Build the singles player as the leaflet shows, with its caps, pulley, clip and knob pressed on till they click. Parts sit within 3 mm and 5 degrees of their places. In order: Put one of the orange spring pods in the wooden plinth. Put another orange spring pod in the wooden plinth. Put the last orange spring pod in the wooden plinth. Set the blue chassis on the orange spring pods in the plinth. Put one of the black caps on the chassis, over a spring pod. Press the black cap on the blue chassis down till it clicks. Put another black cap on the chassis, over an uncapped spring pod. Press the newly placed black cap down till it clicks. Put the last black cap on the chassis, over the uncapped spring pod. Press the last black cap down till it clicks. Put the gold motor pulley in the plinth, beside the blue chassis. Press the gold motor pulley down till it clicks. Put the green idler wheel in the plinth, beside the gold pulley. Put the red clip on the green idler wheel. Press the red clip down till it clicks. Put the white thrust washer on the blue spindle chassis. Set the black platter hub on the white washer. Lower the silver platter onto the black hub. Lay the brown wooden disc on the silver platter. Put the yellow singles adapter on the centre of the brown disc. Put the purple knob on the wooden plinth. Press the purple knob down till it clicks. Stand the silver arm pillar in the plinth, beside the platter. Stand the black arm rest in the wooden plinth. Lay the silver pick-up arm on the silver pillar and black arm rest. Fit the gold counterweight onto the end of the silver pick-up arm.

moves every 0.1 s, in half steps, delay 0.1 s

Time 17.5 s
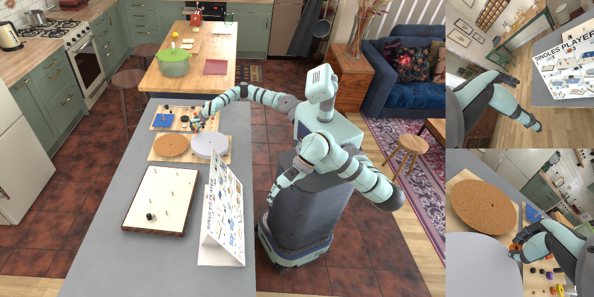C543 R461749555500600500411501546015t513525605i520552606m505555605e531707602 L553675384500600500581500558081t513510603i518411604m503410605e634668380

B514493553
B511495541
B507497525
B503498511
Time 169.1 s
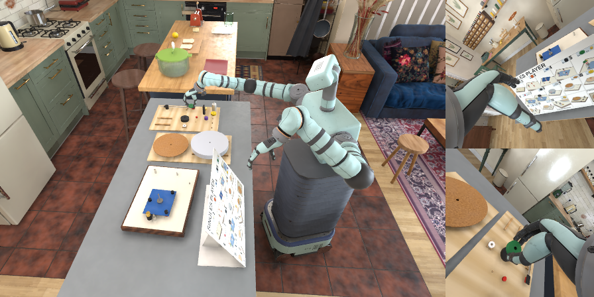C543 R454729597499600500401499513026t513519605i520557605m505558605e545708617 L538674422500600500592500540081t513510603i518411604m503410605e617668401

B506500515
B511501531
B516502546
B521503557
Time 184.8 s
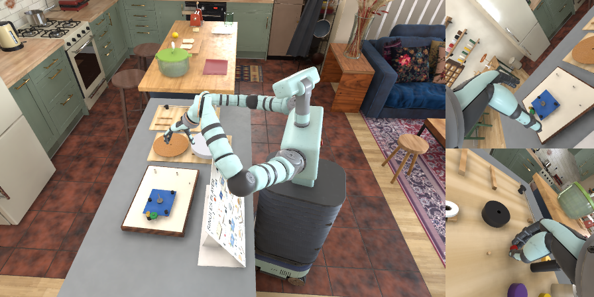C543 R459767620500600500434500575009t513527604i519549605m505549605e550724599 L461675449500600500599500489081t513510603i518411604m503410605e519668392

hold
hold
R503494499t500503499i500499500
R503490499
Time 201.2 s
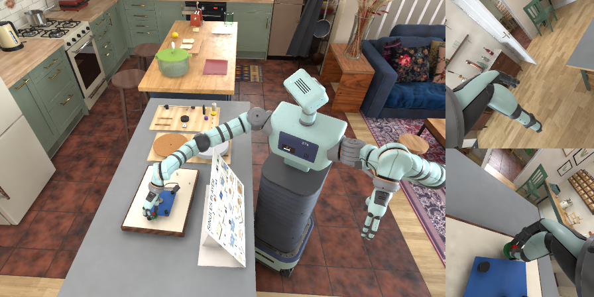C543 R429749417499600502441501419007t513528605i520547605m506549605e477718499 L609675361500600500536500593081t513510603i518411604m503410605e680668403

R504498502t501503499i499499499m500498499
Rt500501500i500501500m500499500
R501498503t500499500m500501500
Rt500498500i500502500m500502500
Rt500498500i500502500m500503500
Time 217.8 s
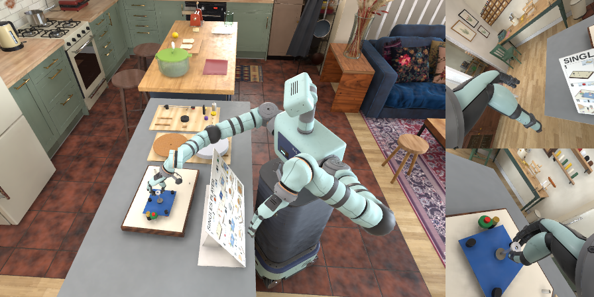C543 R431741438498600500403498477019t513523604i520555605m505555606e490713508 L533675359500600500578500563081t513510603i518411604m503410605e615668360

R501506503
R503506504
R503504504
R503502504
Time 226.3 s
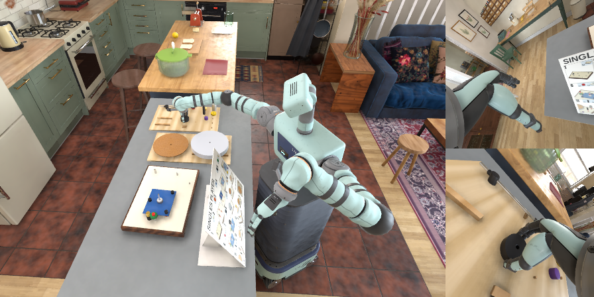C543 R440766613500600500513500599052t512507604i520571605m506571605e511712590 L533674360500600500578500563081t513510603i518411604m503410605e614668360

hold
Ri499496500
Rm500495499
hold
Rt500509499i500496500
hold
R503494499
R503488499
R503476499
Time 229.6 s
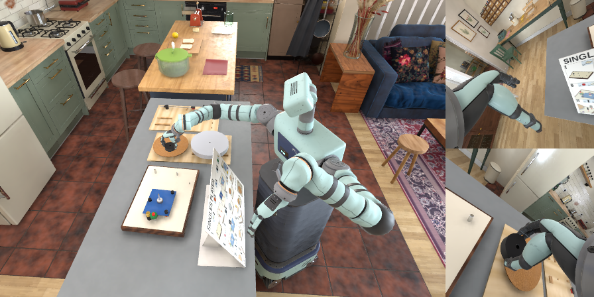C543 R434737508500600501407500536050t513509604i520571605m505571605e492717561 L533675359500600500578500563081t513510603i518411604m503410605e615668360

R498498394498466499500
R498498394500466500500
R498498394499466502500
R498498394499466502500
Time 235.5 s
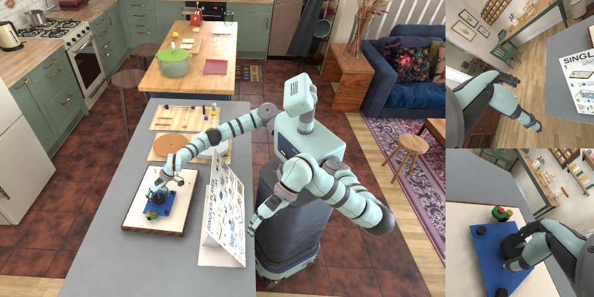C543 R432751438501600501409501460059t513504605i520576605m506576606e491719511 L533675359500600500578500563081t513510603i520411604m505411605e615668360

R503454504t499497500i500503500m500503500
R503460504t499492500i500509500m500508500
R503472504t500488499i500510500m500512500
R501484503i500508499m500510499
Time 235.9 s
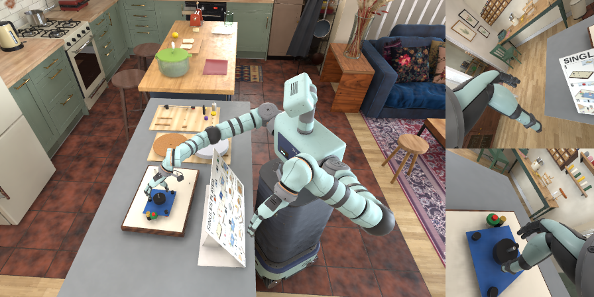C543 R432742438501600500409501460069t513499605i520580606m506580606e490715510 L533675359500600500578500563081t513510603i520411604m505411605e615668360

Ri500505499
hold
hold
B500500499
B497499491
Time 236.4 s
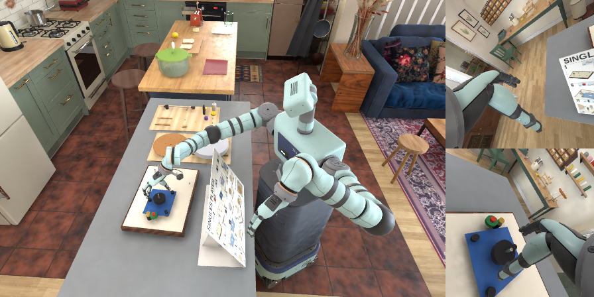C543 R431740438501600500409501460081t513490603i520588605m506590605e490714510 L533675359500600500578500563081t513510603i520411604m505411605e615668360

B492499476
B486498461
B481497449
B478496440
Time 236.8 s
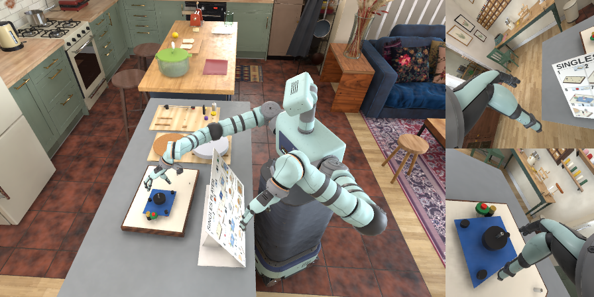C543 R431741452501600501406501466081t513490603i520588605m506590605e494715520 L527675366500600501582500557081t513510603i520411604m505411605e609668362

B477496434
R504498502 B477497434
B478497438
B481497446
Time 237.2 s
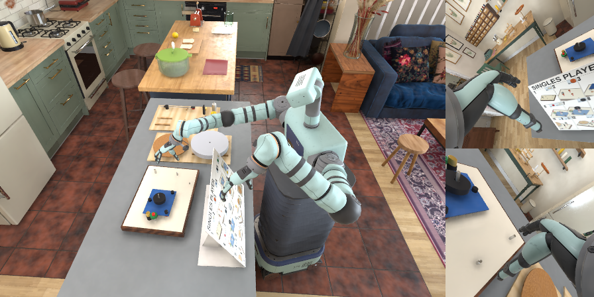C543 R436740493501600500401501485081t513490603i520588605m506590605e511715546 L513674390500600500592500540081t513510603i520411604m505411605e592668369

B485498459
B491498474
B496499488
B497498489
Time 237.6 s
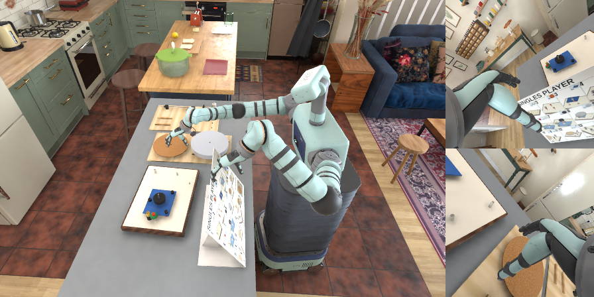C543 R443740519501600500400501498081t513490603i520588605m506590605e524715562 L507674407500600500596500528081t513510603i520411604m505411605e582668376

B493495476
B488492460
B484490448
B481489438
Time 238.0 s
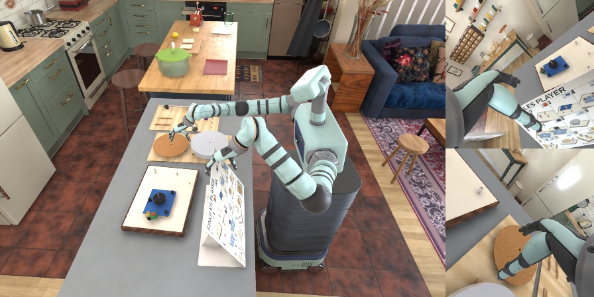C543 R447741533501600501400501505081t513490603i520588605m506590605e532715572 L502676416500600501598499521081t513510603i520411604m505411605e576668381

B479488434
B480488434
B481489439
B484490448
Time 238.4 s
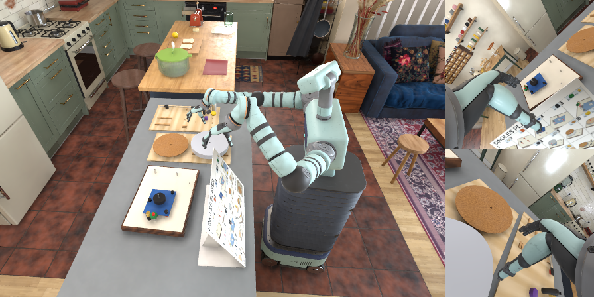C543 R467740574501600500403501525081t513490603i520588605m506590605e557715594 L498674449500600500600500501081t513510603i520411604m505411605e562668398

B488492460
B493495475
hold
hold
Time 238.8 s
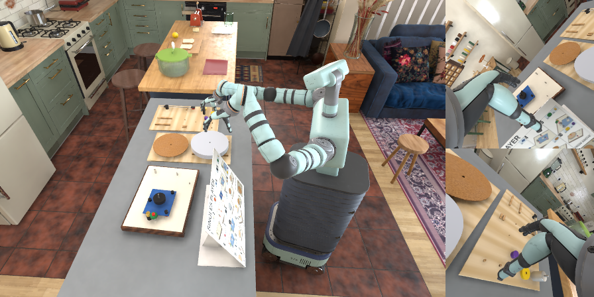C543 R483740597501600499407501537081t513490603i520588605m506590605e574715605 L498674469500600500599500489081t513510603i520411604m505411605e555668411

hold
hold
hold
hold
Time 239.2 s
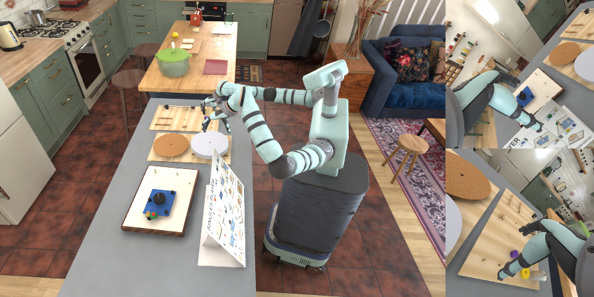C543 R482740596501600500407501537081t513490603i520588605m506590605e574715605 L497675468500600501599500488081t513510603i520411604m505411605e555668411

hold
hold
R502498492497496501500 L507498513502498501500
R502496483493492501500 L516498529504498500500
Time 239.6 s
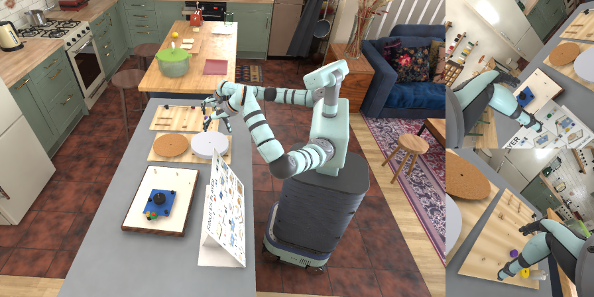C543 R483740597501600500407501537081t513490603i520588605m506590605e574715605 L498674469500600500599500488081t513510603i520411604m505411605e555668411

R502496471486488501500 L528500549505496498500
R501498460480484503500 L534504568507494499500
R500504450478480504500 L532514585511494501500
R498510444475476505500 L521526595513492500500
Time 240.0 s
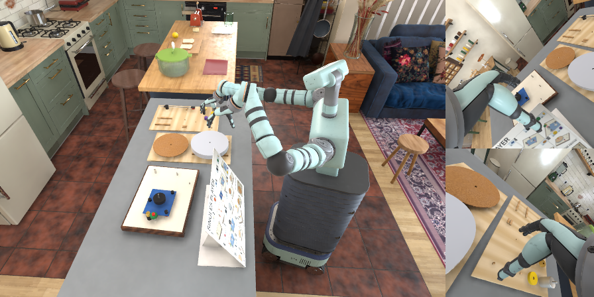C543 R482740590500600490404503528081t513490603i520588605m506590605e574716604 L502676479500600505600500492081t513510603i520411604m505411605e553666414

R498520449473476504500 L503542592512492499500
R498532458473476504500 L487556584512492499500
R498540470476478503500 L474568570513492500500
R502540483480482503500 L465578556513492500500
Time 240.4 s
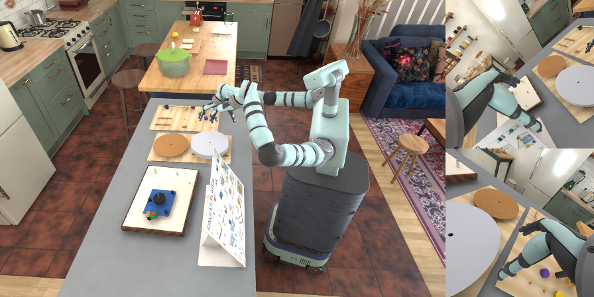C543 R481745578501596471401504509081t513490603i520588605m506590605e574721602 L503685499500599513600500498081t513510603i520411604m505411605e545666424

R503534490483486502500 L465584545513492500500
R504526497487488502500 L467588537513492500500
R505522498492494502500 L469594529513492500500
R503516499 L473598522513492500500
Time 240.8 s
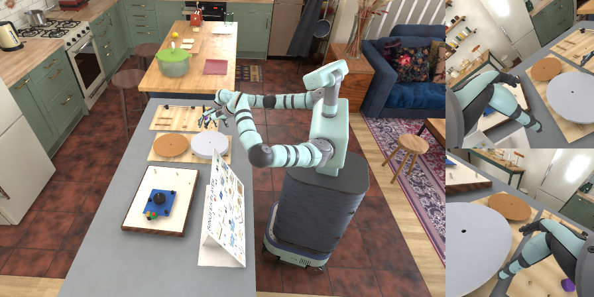C543 R481754575504591459400503497081t513490603i520588605m506590605e575725600 L495704510499597522600500505081t513510603i520411604m505411605e539675430

R503508499 L478602515513492500500
L484604512512492502500
R504498500500498500500 L489602508512492502500
L490598506512492502500
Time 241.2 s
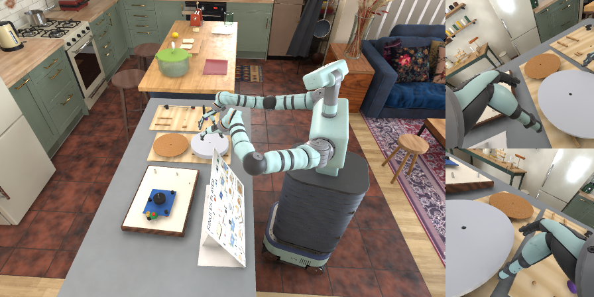C543 R480756575503591458400502497081t513490603i520588605m506590605e575726599 L489727515498595532599499511081t513510603i520411604m505411605e535688431

R504496500 L494590503511492501500
L499578502511494501500
L503562499509496500500
L503548499506496501500
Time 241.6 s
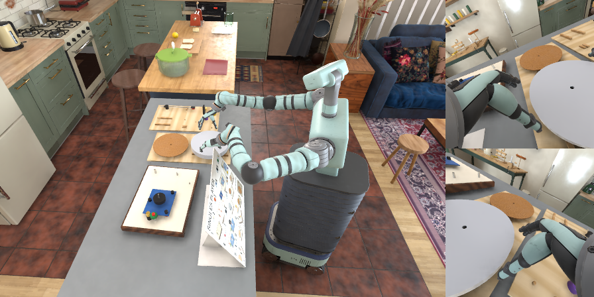C543 R480756575504591458400502496081t513490603i520588605m506590605e575726599 L487747516496592539599498516081t513510603i520411604m505411605e534700431

L503534499
L503520499
L500508500
L502502501
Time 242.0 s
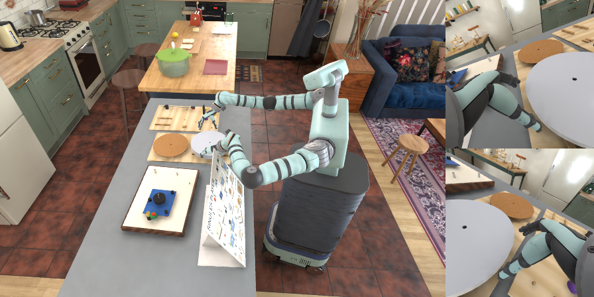C543 R480756575504591458400502496081t513490603i520588605m506590605e575726599 L487756516495591542598498518081t513510603i520411604m505411605e534706430

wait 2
L503496499
hold
R504498500 L503498499
R504506500 L503506499
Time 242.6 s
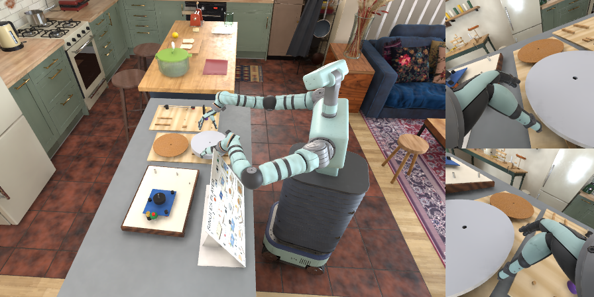C543 R481756575504591458400502496081t513490603i520588605m506590605e575726599 L487756516494591542598498518081t513510603i520411604m505411605e534706430

R504514500500502500500 L503516499501498498500
R504520500 L502520501
R505520498 L503518504
R505514491 L503514511
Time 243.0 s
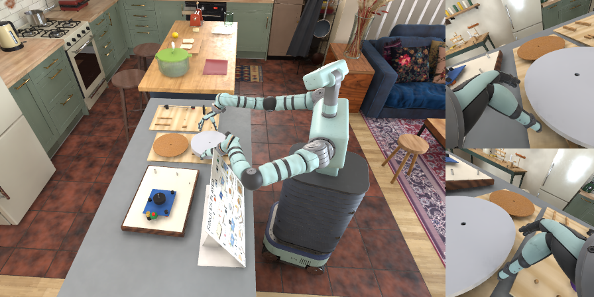C543 R481760575504591458400502497081t513490603i520588605m506590605e576728599 L487760516495591542598497519081t513510603i520411604m505411605e534708431

R505508482 L502508517
R506502480 L499502520
R506498480 L499498518
R506496480 L502496517
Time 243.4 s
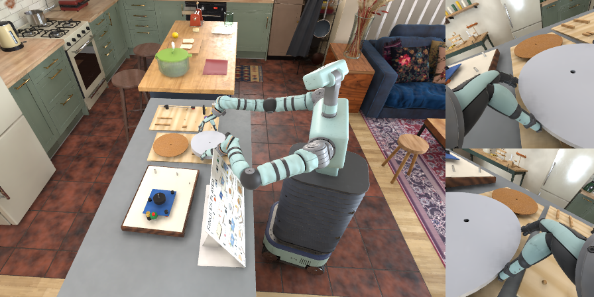C543 R481763572504591458400502497081t511489603i520589605m506590605e576730598 L487763519495591542598497518081t511511603i520411604m505411605e533710434

R506496480 L501496519t504499501
R505498482t507501501i503499500 Lt507498501
Rt509501501i503499500 L503496511t510498502
Rt511502502i504498501 Lt512497503i504504502
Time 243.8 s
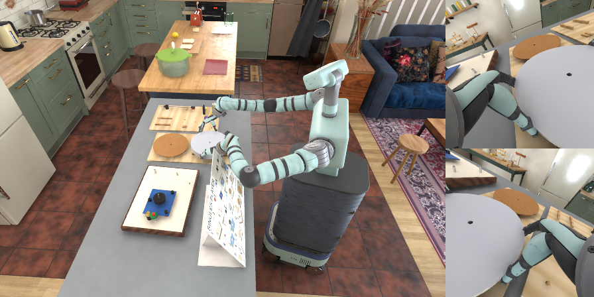C543 R481763571503591458400502497081t506488602i516591603m505590605e576730598 L486762521495591542598497519081t505513602i516408603m505411605e533711436

Rt512503502i505498501 Lt513496503i505505502
R505496487t514503502i506497501 Lt515496502
R505488487t515504502i507497501 L503488511t516495502i506506502
R503476486t516504502 L503474511502502501500t517495503
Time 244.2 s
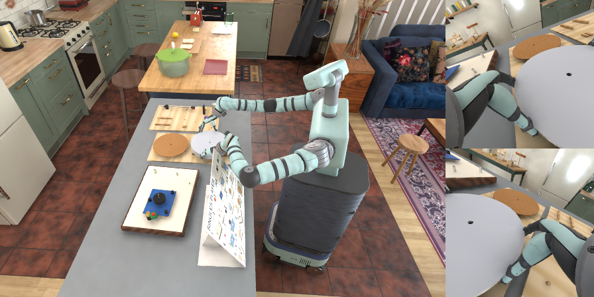C543 R481763570503591458400502497081t506488602i515591603m505590605e576730598 L486762521495591542598497519081t506513602i516408603m505411605e533711436

R505456487t517504502i508496501 L501456510502504501500t519494503i507507503e495474504
R510440485499502502500t517505502 L501440510502504501500t520493503
R514426487500506500500t518506502 L501424512502506501500t520493503i508508503
R514412487498508499500t519506502i509495501 L496412512502510501500t520492503i508509503
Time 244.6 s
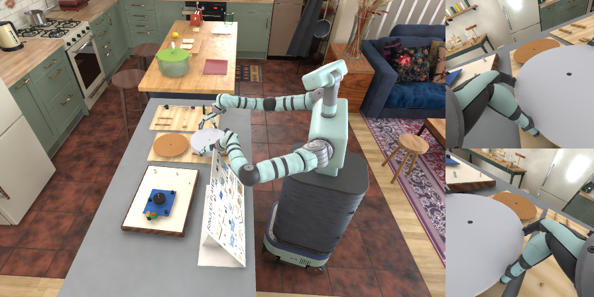C543 R481756571503591459400502498081t508487602i516590604m505590605e576729600 L486756521496591542599497517081t507513602i516408603m505411605e532706435

R511404488497510501500t519507502 L492404514502512501500t521491503i508509503
R511402488497510501500t520507502i509495501 L491400516502512501500t521490503i508509503
R510400490497510501500t520508502i510495501 L491398520502512501500t522490503i509510503
R509400491497510501500t521508502i510494501 L490400522502512501500t523489503
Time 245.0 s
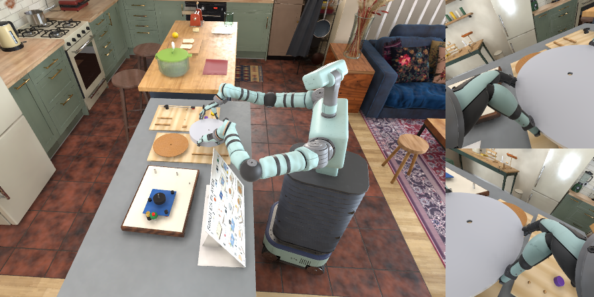C543 R483740571500591459400503506081t509487602i517590604m505590605e575722603 L484740521498591542599497510081t509513602i518409603m505411605e533697433

R508406493497508501500t521509502i510494501 L491406525502510501500
R506414494497508501500t522509502 L492416528502510501500t522488503i508511503
R503426495497506501500t522510502i510493501 L492426532504510500500t522487503
R501438498497504501500 L490438535503508499500i507512503
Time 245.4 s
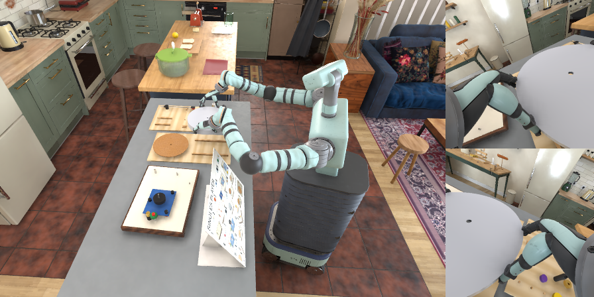C543 R483719574496591459401503515081t510487602i519590604m506590605e573711604 L480719523502591541600497501081t510513602i520409603m505411605e533689436

R497452501497504501500 L491452538502506501500t522487502
R496464503499504502500t521511502i509492501 L493464539504504502500t524486502i507513503
R496476498 L496476537504504502500
R499484493497500501500t521512502 L499486531t525485502i507514503
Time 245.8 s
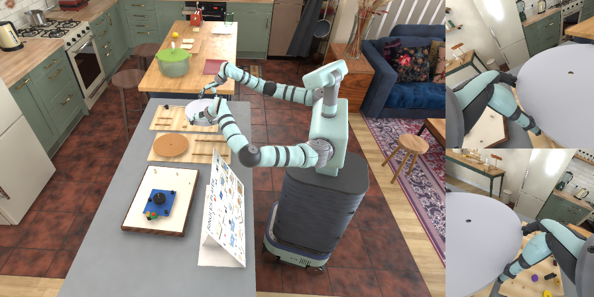C543 R482710579494591459402503520081t511488602i520590604m506590605e572704604 L476709527505591542600497496081t510513602i520409603m505411605e531686443

R501488485 Li506514503
Rt521512502i509492501 Lt525484502i505516504
Rt521513502i509492501 L511492517t525483502i505518504
Ri509493501 Lt525482502i505519504
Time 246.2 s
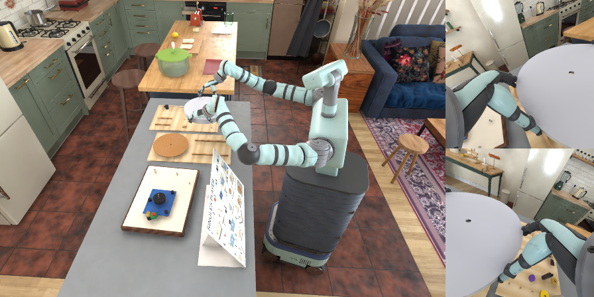C543 R481709581494591459402503520081t511488603i520590604m506590605e572703604 L474708529505591541600497495081t511514602i521410604m505411605e531686445

Ri509493501 Li505517504
Rt521513502i509493501e500482500 Lt526481503
Rt521514502i509493501e504470509 Lt527480502
Ri509493501e504468509 Lt526479503
Rt520514502i509493501e503468506
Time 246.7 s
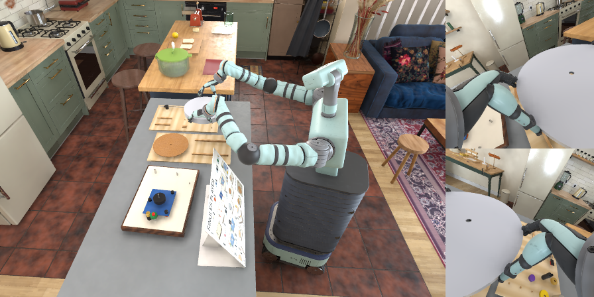C543 R481709581494591459402503520081t511488603i520591604m506590605e573700606 L474708529504591542600497495081t511513602i521410604m505411605e531686445

Lt525479503i504517504
Rt519514503e497484494
Lt526479503
Rt518514503 Lt526478502
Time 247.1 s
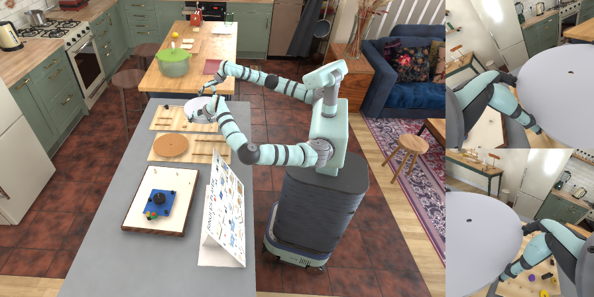C543 R481709581494591459402503521081t510490603i520592603m506590605e575695609 L474708529504591542600497495081t511512603i520409604m505411605e531686445

hold
Ri509491502
Li504518504 B500501500
Rt519512502 Lt526478502 B501507501
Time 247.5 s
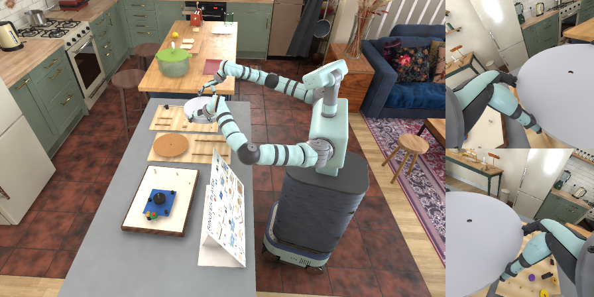C543 R481709581494591459402503521081t509491603i520592603m506590605e575694609 L474708529504591542600498495081t512512603i521409603m505411605e531686445

Ri508490502 B502516503
Ri508490502 B503525505
R498492465 Lt526477502 B504534506
Ri508490502 B505542507
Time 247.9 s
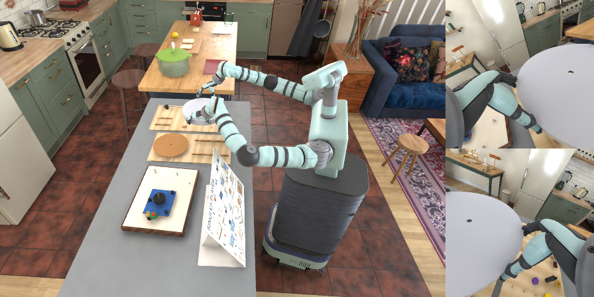C543 R478709575494591458402503520081t509491603i520592603m506590605e571694602 L472708523504591541600498496081t512512603i520409603m505411605e529686438

Ri508489502 B506549509
Rt519511502 B507555510
Rt519510502 Lt525476502 B508560511
B508564512
